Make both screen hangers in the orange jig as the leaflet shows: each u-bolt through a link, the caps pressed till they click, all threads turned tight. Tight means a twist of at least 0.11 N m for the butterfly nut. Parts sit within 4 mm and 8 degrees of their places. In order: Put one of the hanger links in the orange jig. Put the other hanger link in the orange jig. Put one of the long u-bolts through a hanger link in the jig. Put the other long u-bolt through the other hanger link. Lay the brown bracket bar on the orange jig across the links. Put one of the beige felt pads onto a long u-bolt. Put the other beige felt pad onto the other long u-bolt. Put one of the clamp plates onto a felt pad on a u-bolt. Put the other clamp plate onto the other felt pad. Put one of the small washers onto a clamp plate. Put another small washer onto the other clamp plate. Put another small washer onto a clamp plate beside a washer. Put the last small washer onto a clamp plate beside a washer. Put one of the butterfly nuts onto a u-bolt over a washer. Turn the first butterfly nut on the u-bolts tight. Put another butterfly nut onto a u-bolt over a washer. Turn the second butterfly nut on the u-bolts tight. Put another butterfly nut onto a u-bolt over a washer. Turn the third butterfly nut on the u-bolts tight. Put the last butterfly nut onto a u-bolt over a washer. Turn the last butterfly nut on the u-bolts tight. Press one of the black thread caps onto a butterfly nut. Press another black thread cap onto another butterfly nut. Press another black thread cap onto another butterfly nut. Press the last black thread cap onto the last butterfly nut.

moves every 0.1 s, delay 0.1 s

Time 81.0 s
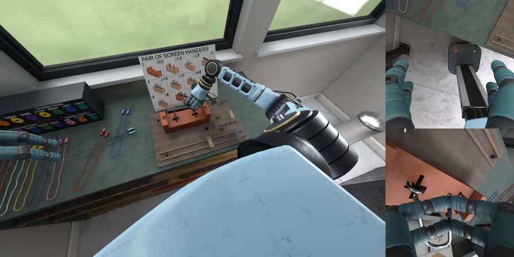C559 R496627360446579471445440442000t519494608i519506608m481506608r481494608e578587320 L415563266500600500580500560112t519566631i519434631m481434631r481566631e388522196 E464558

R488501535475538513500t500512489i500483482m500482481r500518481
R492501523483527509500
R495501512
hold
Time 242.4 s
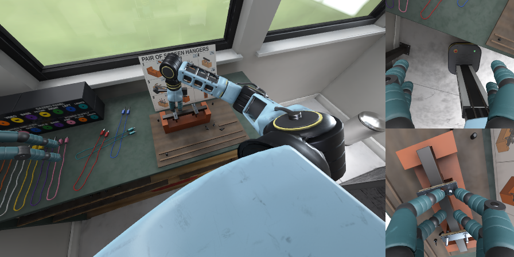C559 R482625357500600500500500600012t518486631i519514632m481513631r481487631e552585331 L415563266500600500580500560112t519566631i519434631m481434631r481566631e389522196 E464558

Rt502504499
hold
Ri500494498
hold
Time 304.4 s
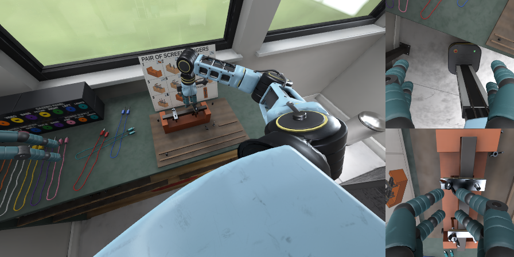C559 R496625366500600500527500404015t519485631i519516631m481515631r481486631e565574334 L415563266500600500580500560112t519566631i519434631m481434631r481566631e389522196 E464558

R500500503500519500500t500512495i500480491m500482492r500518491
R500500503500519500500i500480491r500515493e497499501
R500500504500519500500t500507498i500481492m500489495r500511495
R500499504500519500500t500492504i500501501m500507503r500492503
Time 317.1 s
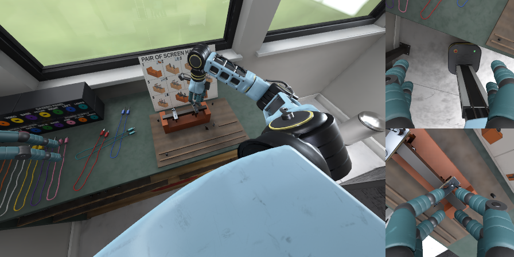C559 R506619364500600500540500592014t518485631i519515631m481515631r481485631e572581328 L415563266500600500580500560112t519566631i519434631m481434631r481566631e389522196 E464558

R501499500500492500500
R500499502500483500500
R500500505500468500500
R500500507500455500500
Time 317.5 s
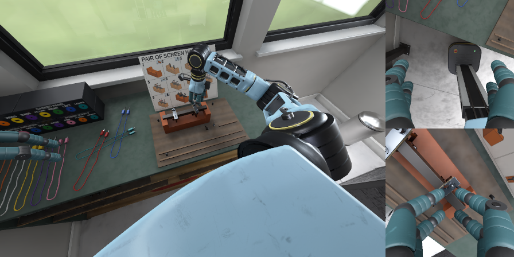C559 R506619365500600500534500594014t518485631i519515631m481515631r481485631e571581328 L415563266500600500580500560112t519566631i519434631m481434631r481566631e388522196 E464558

R500501508500444500500
R499501509500438500500
R499501509500438500500
R499502509500442500500
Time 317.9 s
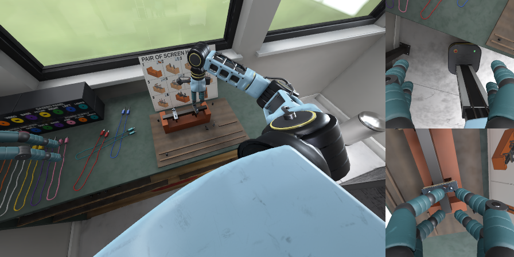C559 R506619368500600500474500596014t518485631i519515631m481515631r481485631e571578330 L415563266500600500580500559112t519566631i519434631m481434631r481566631e389522196 E464558

R500505507501453501500
R500509505501464501500
R500512503501477500500
R500514501500487500500
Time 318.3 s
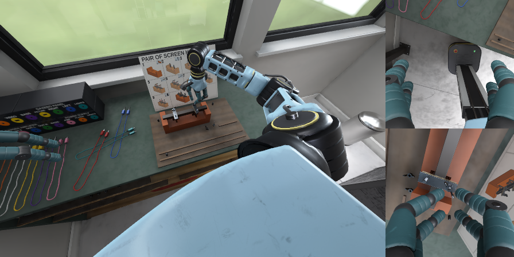C559 R506621370500600500433500574014t518485631i519515631m481515631r481485631e571577330 L415563266500600500580500560112t519566631i519434631m481434631r481566631e389522196 E464558

R500511500
hold
hold
hold
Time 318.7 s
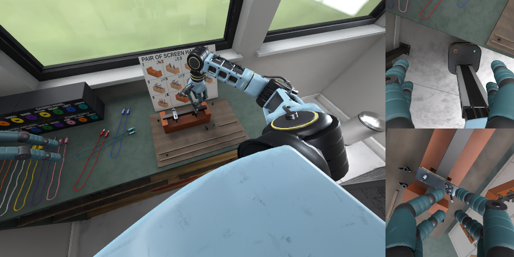C559 R506625370500600500425500566014t518485631i519515631m481515631r481485631e570578330 L415563266500600500580500560112t519566631i519434631m481434631r481566631e389522196 E464558

hold
R502499497500512500500i500499500r500501500
R503499495500524500500t500504499i500493498m500494498r500506498
R503499495500529500500t501500500i500499500m500499500r500501500
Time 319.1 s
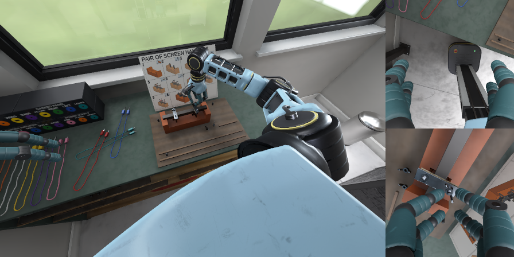C559 R506625370500600500429500570014t518485631i519515631m481515631r481485631e571578330 L415563266500600500580500560112t519566631i519434631m481434631r481566631e389522196 E464558

R503500495500527500500t500505498i500492497m500493497r500507497
R502500496500523500500t500499501i500501501m500502501r500498501
R502499496500521500500t500504499i500494498m500495499r500505499
R502500496500520500500t500506498i500490496m500491497r500509497
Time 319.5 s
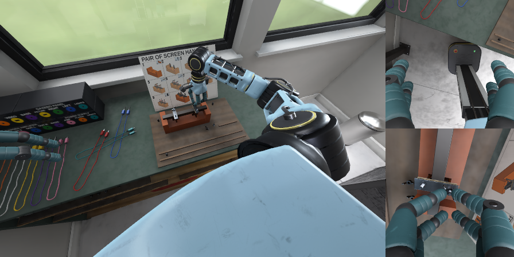C559 R507625369500600500454500589007t519488631i519511630m481511630r481489630e571579329 L415563266500600500580500560112t519566631i519434631m481434631r481566631e389522196 E464558

R502500495500519500500t500499500i500502501m500502501r500498501
R502499496500519500500t500497501i500505502
R502499496500519500500i500506502
R501500496500519500500t500498501i500505501
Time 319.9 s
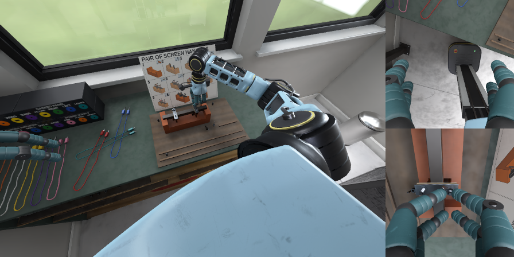C559 R507625368500600500473500596009t518487631i519512631m481512630r481488630e572580328 L415563266500600500580500560112t519566631i519434631m481434631r481566631e389522196 E464558

R501500496500519500500t500499501i500504501
R501500496500519500500
R501500496500520500500
R501500496500520500500e501500500
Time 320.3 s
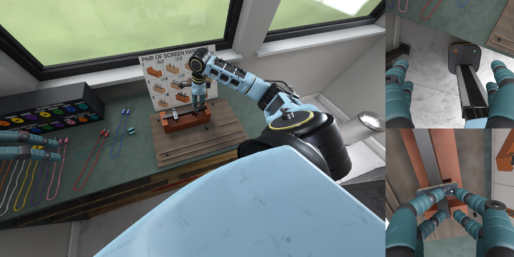C559 R507625367500600500494500600014t518485632i519515632m481513631r481487631e572581328 L415563266500600500580500560112t519566631i519434631m481434631r481566631e389522196 E464558

R501500496500520500500i500500501
R501500496500520500500t501502499i500499500
R501500497500519500500t501503499i500498500
R502500497500514500500t501504498i500497499
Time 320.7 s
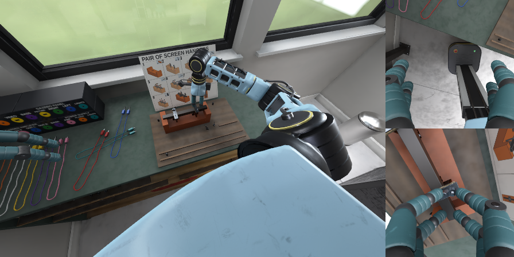C559 R507624366499600500515500599017t518484632i519516632m481513631r481487631e573581328 L415563266500600500580500560112t519566631i519434631m481434631r481566631e389522196 E464558

Rt501505498i500496499
hold
Rt500506498i500495498
hold
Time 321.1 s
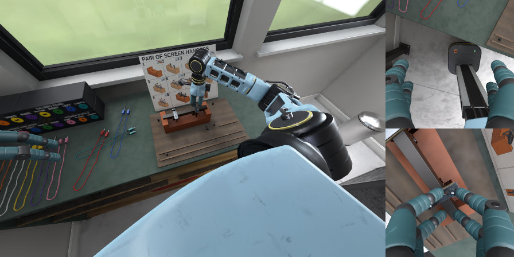C559 R507624365499600500521500598016t519484632i519516632m481513631r481487631e573581327 L415563266500600500580500559112t519566631i519434631m481434631r481566631e389522196 E464558

R502500499500500500500t500506498i500494498
Rt500507498
Ri500493498
Rt500507498i500492498
Rt500507498
Rt500508498i500491497
R503500500500502500500
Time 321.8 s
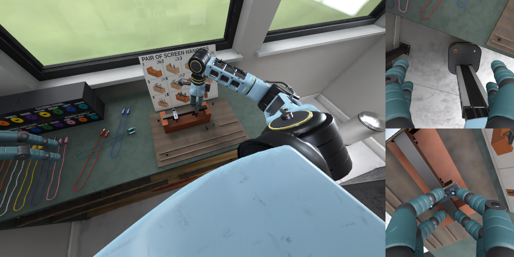C559 R507624365499600500521500598014t519486632i519516632m481513631r481487631e573581327 L415563266500600500580500560112t519566631i519434631m481434631r481566631e389522196 E464558

R503500501500504499500t499508497i500490496
R504501501500505499500
Ri500490496
Rt500508497i500494498
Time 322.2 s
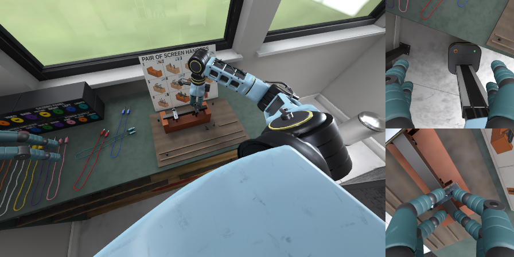C559 R507624366500600500524500597009t518486631i519511630m481513631r481487631e573581328 L415563266500600500580500560112t519566631i519434631m481434631r481566631e389522196 E464558

hold
Ri500495499
Ri500496499
Rt500509497i500497500
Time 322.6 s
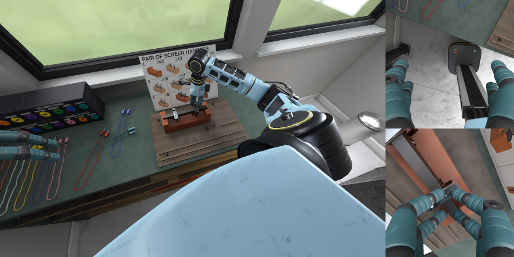C559 R507624366500600500525500597008t518486631i519510630m481513631r481487631e573581328 L415563266500600500580500560112t519566631i519434631m481434631r481566631e389522196 E464558

hold
hold
R503501500500508500500t500509496i500498500
R502501498500514500500t500510496
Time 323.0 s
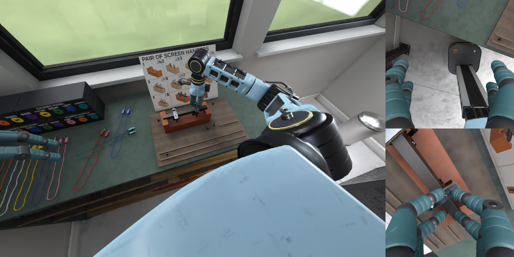C559 R507624366499600500526500596008t518486632i519510630m481513631r481487631e573581328 L415563266500600500580500560112t519566631i519434631m481434631r481566631e389522196 E464558

R502501498500514500500i500499500
Ri500499500
hold
Rt500508497i500500501
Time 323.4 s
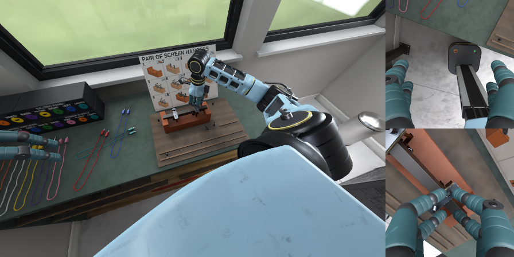C559 R506624365499600501538500593007t519488631i519511631m481513631r481487631e573582327 L415563266500600500580500559112t519566631i519434631m481434631r481566631e389522196 E464558

Rt500507497
Ri500501500
Ri500501500
Rt500506498
R504500501t500503498i500504500m500502500r500498500
R504495501t499502499i500505501
R504489500t499501499r500498500
